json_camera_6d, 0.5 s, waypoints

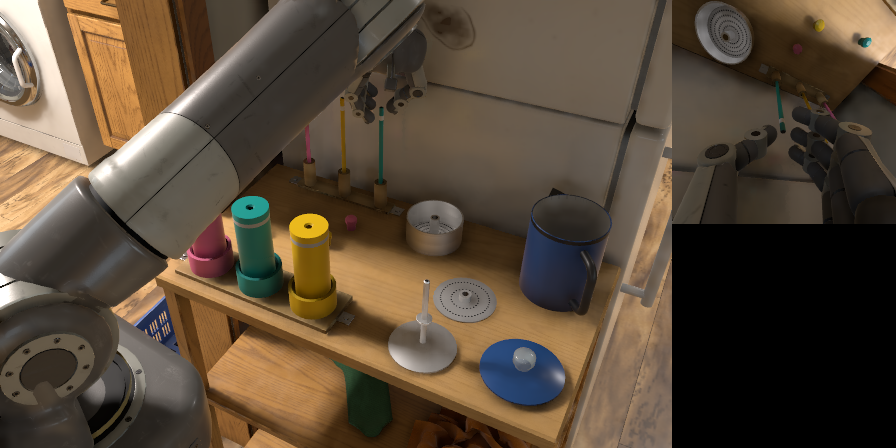R 80 -214 1208, -6 53 85, -99 -12 1, 17, tips 0 -22 176, 30 19 178, 0 19 178, -30 18 178. Base. Camera 823, -3 -78 -62
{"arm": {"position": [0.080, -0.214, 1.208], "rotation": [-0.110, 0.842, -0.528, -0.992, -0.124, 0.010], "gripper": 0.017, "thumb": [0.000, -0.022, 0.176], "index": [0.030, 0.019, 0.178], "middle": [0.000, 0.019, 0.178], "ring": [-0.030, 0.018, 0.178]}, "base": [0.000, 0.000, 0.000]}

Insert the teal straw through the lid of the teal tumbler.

{"arm": {"position": [0.081, -0.194, 1.225], "rotation": [-0.111, 0.843, -0.527, -0.992, -0.125, 0.010], "gripper": 0.001, "thumb": [0.000, -0.013, 0.176], "index": [0.030, 0.010, 0.178], "middle": [0.000, 0.010, 0.178], "ring": [-0.030, 0.008, 0.179]}, "base": [0.000, 0.000, 0.000]}
